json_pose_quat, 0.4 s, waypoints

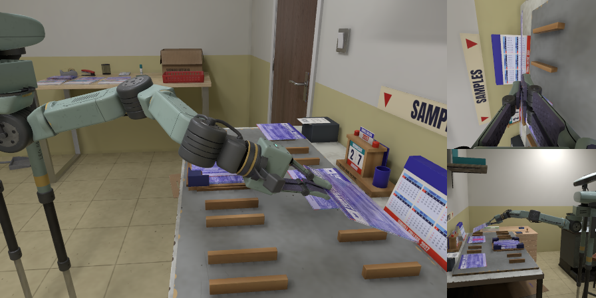R 1037 -58 997, 84 36 -41, -38 -16 -91, 2. Base. Camera 1008 -608 1275, -27 89 -36, 96 29 0
{"arm": {"position": [1.037, -0.058, 0.997], "rotation": [0.455, -0.700, 0.462, -0.299], "gripper": 0.002}, "base": [0.000, 0.000, 0.000]}

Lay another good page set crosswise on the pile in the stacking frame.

{"arm": {"position": [0.905, 0.045, 1.010], "rotation": [0.435, -0.709, 0.474, -0.289], "gripper": 0.000}}
